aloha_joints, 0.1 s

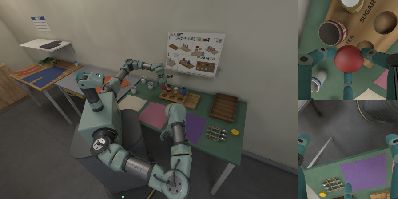R joints 97 43 -75 119 -124 132 120, 410 -191 197, 0 0 -100, 0 100 0, 142, tips 0 -82 147, 71 41 147, -71 41 147. L joints 106 63 -108 99 -128 101 -67, 512 439 113, 16 17 -97, 33 -94 -11, 51, tips 0 35 146, 29 -16 146, -29 -17 146. Torso joints 272. Base. Camera 271 -587 892, 6 75 -66, 97 -19 -13
[1.854, 1.105, -1.877, 1.732, -2.241, 1.767, -1.172, 0.36, 0.000, 0.035, 0.146, 0.029, -0.016, 0.146, -0.029, -0.017, 0.146, 1.689, 0.758, -1.308, 2.081, -2.167, 2.303, 2.094, 1.00, 0.000, -0.082, 0.147, 0.071, 0.041, 0.147, -0.071, 0.041, 0.147, 0.272, 0.000, 0.000, 0.000]

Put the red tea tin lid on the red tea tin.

[1.831, 1.066, -1.872, 1.615, -2.218, 1.734, -1.232, 0.26, 0.000, 0.030, 0.145, 0.023, -0.013, 0.144, -0.022, -0.014, 0.144, 1.688, 0.759, -1.308, 2.081, -2.167, 2.302, 2.093, 1.00, 0.000, -0.082, 0.147, 0.071, 0.041, 0.147, -0.071, 0.041, 0.147, 0.272, 0.000, 0.000, 0.000]
